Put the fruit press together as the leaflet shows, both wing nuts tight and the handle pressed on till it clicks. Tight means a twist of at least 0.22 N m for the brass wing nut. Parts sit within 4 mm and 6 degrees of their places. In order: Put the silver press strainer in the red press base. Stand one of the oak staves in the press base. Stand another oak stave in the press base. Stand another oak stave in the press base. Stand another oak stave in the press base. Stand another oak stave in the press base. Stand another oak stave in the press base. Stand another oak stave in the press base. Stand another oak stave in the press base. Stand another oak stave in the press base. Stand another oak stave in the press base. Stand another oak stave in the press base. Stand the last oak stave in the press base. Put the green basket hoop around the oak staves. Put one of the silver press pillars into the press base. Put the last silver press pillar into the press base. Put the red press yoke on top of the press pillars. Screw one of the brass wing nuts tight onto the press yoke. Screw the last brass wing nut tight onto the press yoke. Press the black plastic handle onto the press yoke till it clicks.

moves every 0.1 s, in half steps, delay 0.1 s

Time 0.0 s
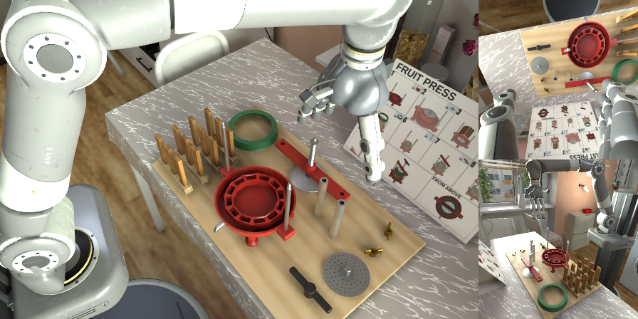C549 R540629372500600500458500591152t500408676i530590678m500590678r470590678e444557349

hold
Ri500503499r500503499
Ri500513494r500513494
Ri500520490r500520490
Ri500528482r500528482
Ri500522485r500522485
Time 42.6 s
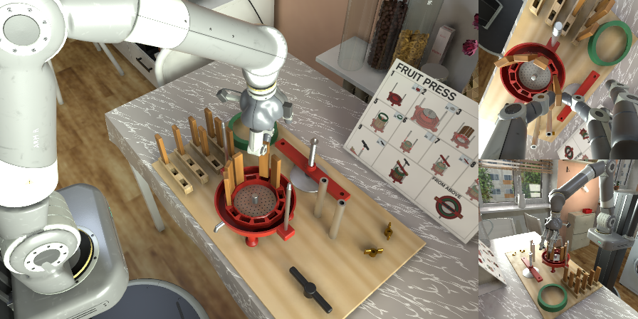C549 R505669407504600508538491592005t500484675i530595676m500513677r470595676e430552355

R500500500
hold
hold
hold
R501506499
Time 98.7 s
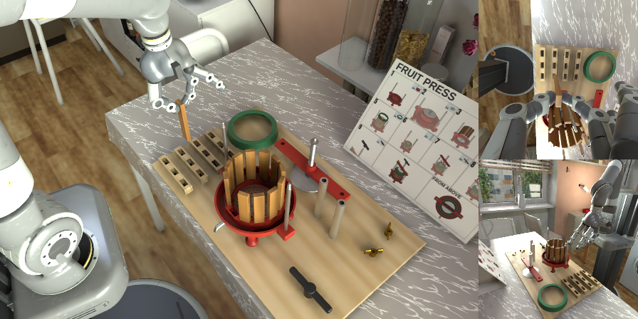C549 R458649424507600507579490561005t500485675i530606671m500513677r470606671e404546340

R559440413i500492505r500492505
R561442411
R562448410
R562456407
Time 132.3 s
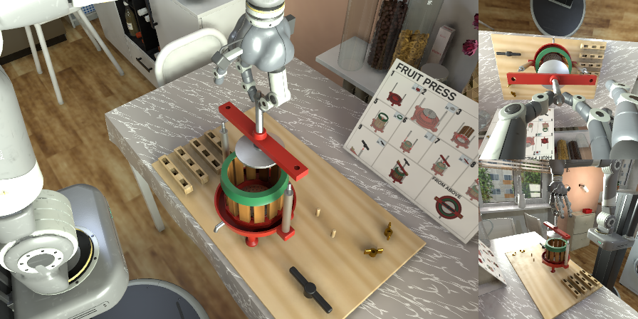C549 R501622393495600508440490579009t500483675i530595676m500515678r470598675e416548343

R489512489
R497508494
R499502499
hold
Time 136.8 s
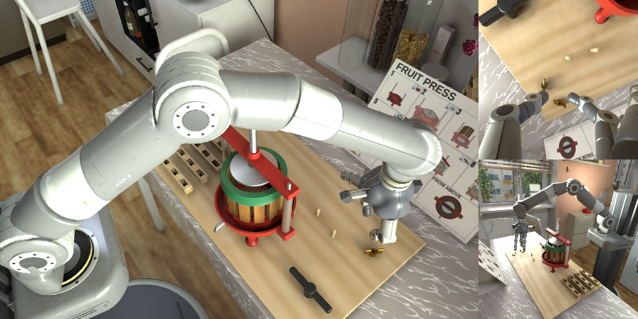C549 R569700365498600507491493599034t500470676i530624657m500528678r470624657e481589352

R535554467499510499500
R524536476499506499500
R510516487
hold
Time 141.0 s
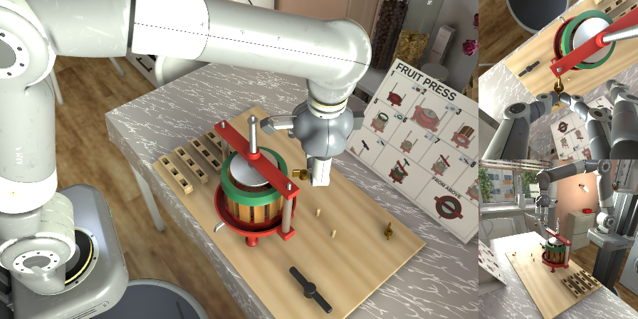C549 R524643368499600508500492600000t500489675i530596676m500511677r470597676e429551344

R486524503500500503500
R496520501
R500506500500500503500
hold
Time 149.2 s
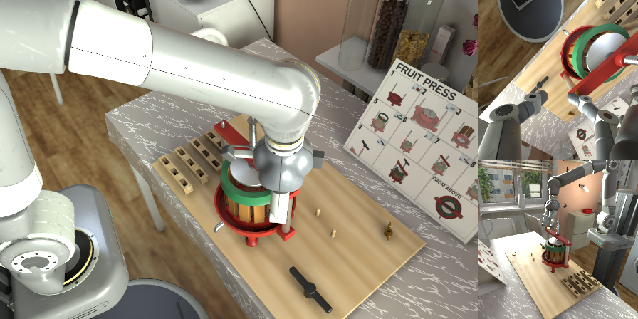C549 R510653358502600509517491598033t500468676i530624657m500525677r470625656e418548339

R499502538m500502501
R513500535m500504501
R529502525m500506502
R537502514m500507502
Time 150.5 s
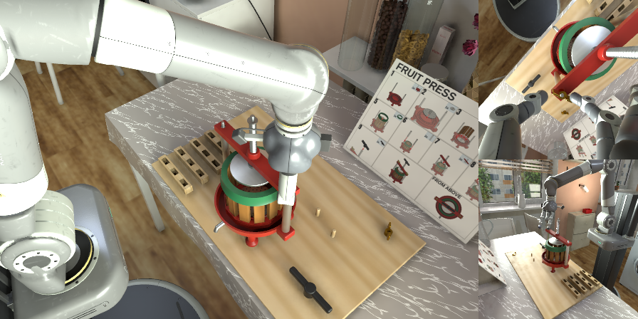C549 R516653366502600508522492597038t500470676i530624657m500531679r470625656e424549343

R502504510497562500500t500506500m500493499
R500504506500576500500t500506500m500493500
R501504504500582500500t500501500
R501504504500584500500t500502499m500498499r500499501
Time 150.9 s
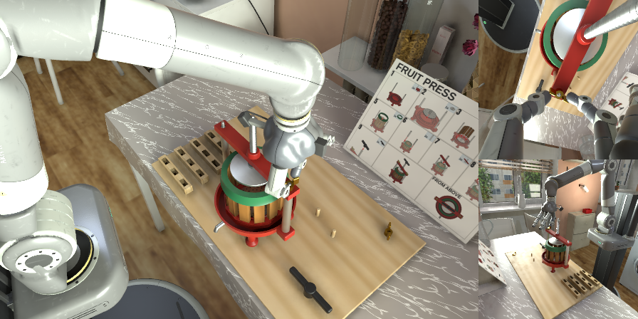C549 R516654368504600504567494574025t500476676i530624657m500524679r470625656e424549344

R500504503500586500500t500505498i500497503m500494497r500496503
R499502501500588500500t500509497i500493506m500489495r500493506
R500500503501588499500t500509497i500493506m500488496r500493506
R501498501501590499500t500509497i500492506m500489496r500492506
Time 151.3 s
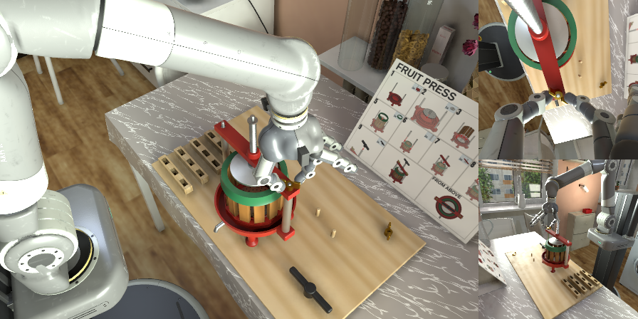C549 R517654368506600501598494516016t500479675i530621660m500518676r470621660e423549345

R500498500500590500500t500508498i500492506m500492498r500492506
R501500501500590500500t500509498i500492506r500492506
R501498501500592500500i500492505m500492498r500492505
R501498501500594500500t500508497i500492505r500492505e505502518
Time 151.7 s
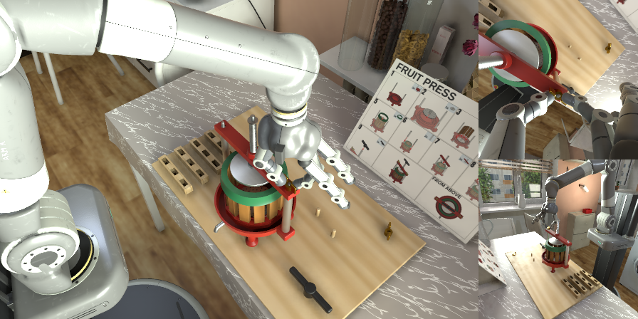C549 R517654368505600497586494449013t500481675i530612667m500517676r470612667e424550346

R501500501500596500500i500492505m500491497r500492505
R501500501500598500500i500492505r500492505
R503500500500590500500i500492505r500492504
R501500499500572500500i500494503r500495502
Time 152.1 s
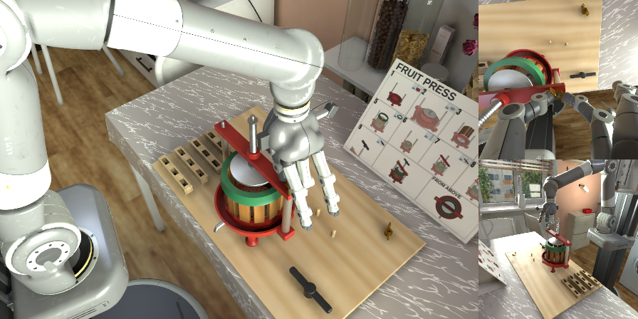C549 R517654369502600494531494405015t500480675i530602673m500518677r470602673e426550350

R501500499501548499500
R501500499501524499500r500497501
Ri500498501r500496501
hold
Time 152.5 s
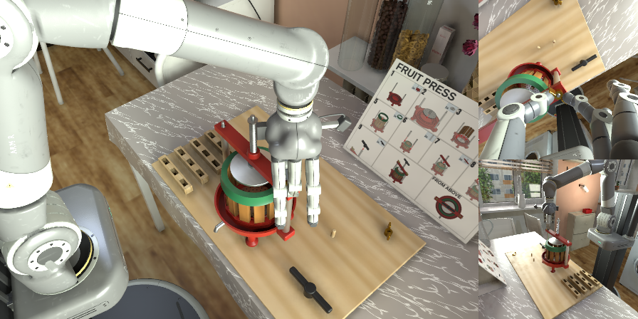C549 R517654369500600494504494400015t500480675i530597675m500518677r470596675e426551351

hold
Rt500505498m500494498r500501500
R501498499500506500500t500501500i500501499m500499500
Rt500499500m500501500
R500496500t500497500m500503500
Rt500496500i500501500m500504500
R503492500t500494500i500507497m500505500r500507497
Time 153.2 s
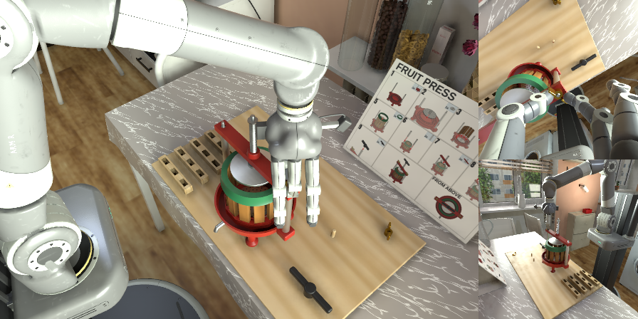C549 R517654369500600494503494400021t500477676i530597675m500521677r470595676e426551350

R503470500t500494499i500515491m500506500r500516491
R506452500500498500500t500494499i500520487m500506500r500517490
R527466501500484500500t500497500i500519487m500502501r500516490
R554496502500472500500t500499500i500513491r500514490
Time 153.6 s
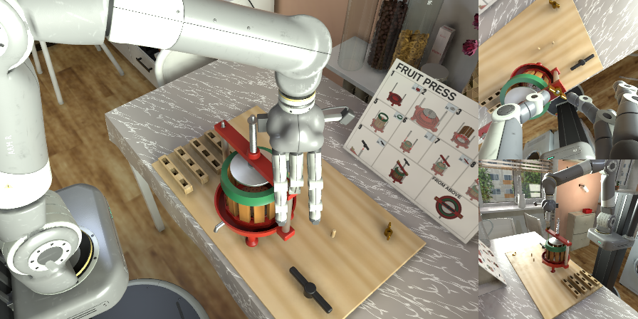C549 R518647368501600494505494400034t500471675i530613666m500528678r470610668e426551350

R578536503499458501500t500501500i500508494r500511491
R592564503500450500500t500501500m500499500r500508494
R596578501501448499500i500502498
R592584500501448499500
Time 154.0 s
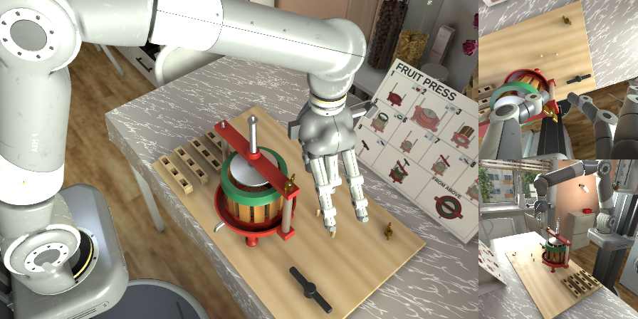C549 R536656369502600494537494407033t500471676i530623658m500527678r470623658e444559357

R588588501500450497500i500502498
R588588501500452497500i500503497
R588590501501452499500
R588592501503452497500
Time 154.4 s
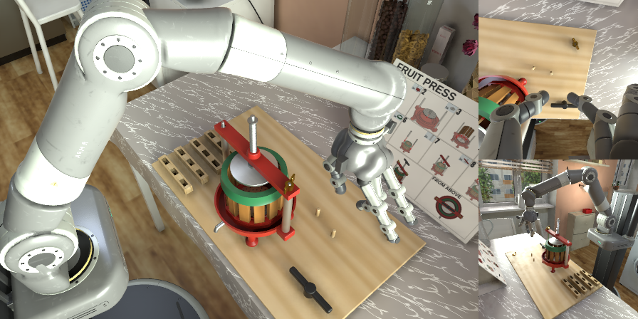C549 R556675369503600495569494428033t500471676i530622659m500527678r470624657e465573360

R585592502501454496500
R581592503501456496500
R574588502503460497500
R564582500500466497500
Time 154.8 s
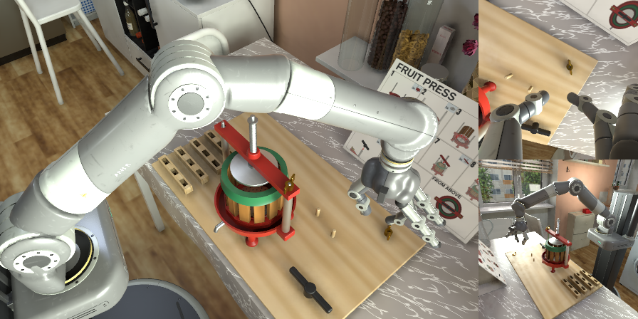C549 R574695370504600497590495456033t500471676i530622659m500527678r470624657e482592358

R542564499500476497500
R521544504503486497500
R508522500
hold
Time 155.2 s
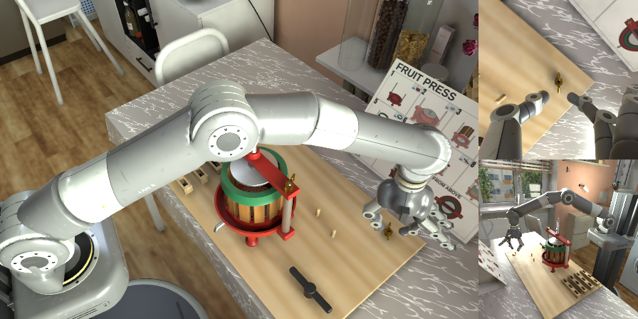C549 R582708370505600498596495471033t500471676i530622659m500527678r470624657e488602357

hold
hold
hold
hold
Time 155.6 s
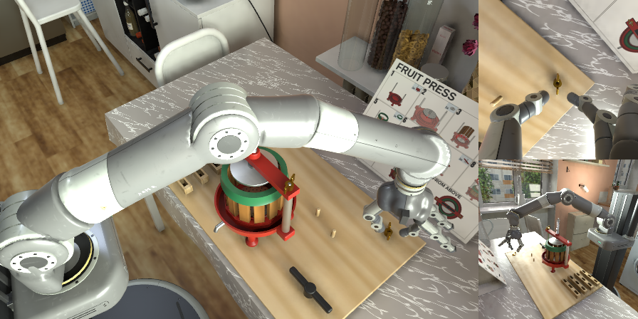C549 R582708370506600499596494471033t500471676i530622659m500527678r470624657e487602357

R500508500t500504500i500502498m500495500
R500514500
R500520500t500504500m500495500
R500520500499498499500t500504500i500503497m500494500
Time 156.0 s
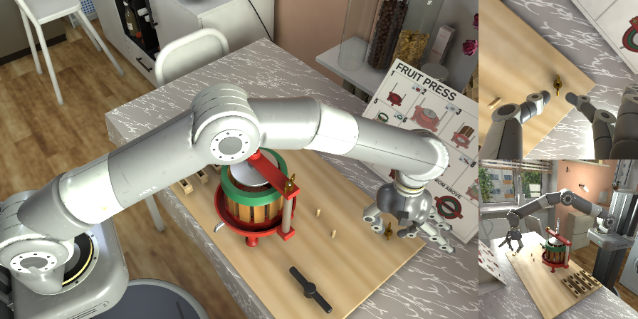C549 R582711370506600499596494471025t500474676i530621660m500523678r470624657e488603357

R500518500t500504501m500495500
R500514500t500504501m500495500
R499510499t500504500m500494500
R499506499t500506500m500494500
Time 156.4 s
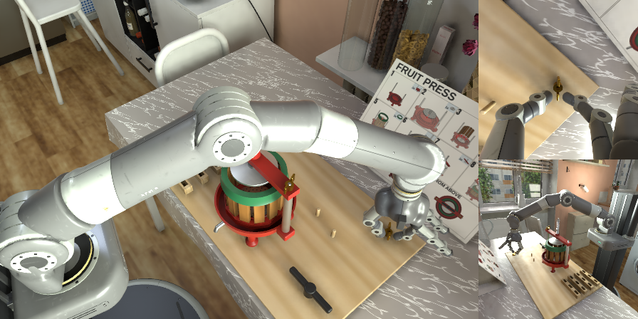C549 R582714370506600498596493472015t500478676i530621661m500517678r470624657e489605357

Rt500506500m500494500
R500502500t500505500m500494500
Rt500506500m500494500
Rt500506500m500495500
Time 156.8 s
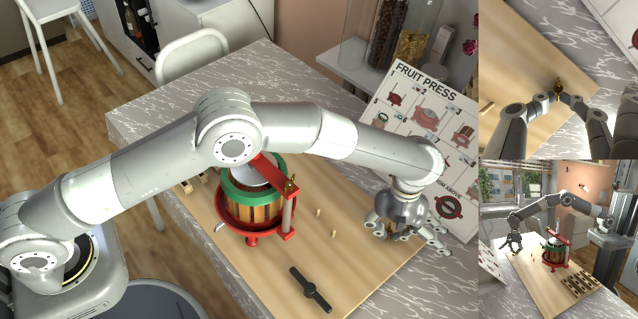C549 R582715369506600498596493472003t500484676i530621661m500510679r470624657e489605357

Rt500501499m500498499
Rt500506497i500502498m500489495r500497502
R499496501t500512494i500499501m500479489r500494505
R496470507500494500500t500517492i500495504m500473486r500493506
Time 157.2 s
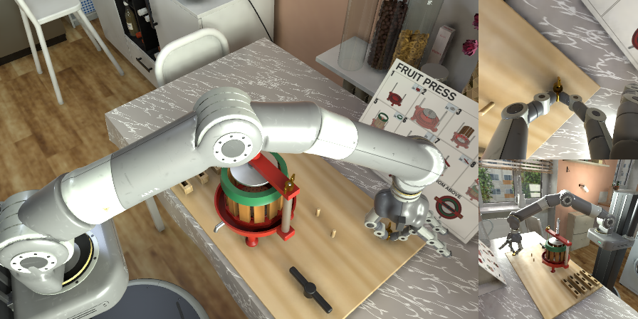C549 R582714370506600498596493472000t500485676i530619662m500509678r470621659e489605357

R488442519500484500500i500493506m500475486r500492506
R471424541500462500500i500492506m500475486r500492506
R454418562500440500500i500493505r500492506
R443418573500428500500r500492505
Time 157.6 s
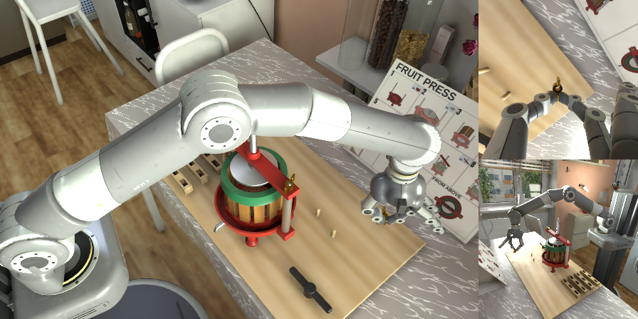C549 R576699378507600500600493500000t500486675i530610669m500508678r470613667e482593358

R436424577499422501500i500499501m500475487r500492505
R432430573499420501500r500492505
R432434568500420503500i500501499r500492505
R429436562500418503500r500492504
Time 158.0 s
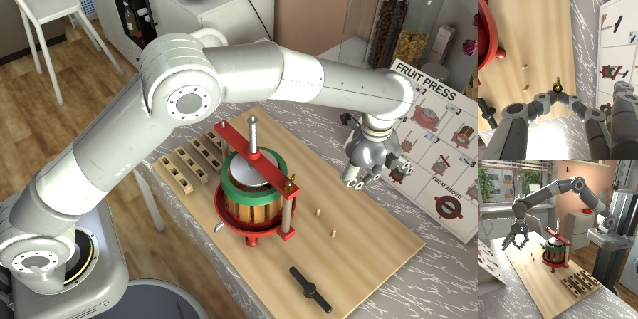C549 R561683395506600504582493557000t500486675i530608670m500508678r470603673e471579358

R426440559501420501500
R424442555501420501500i500497502
R424442549500420503500i500496502r500496501
R420444545500420503500
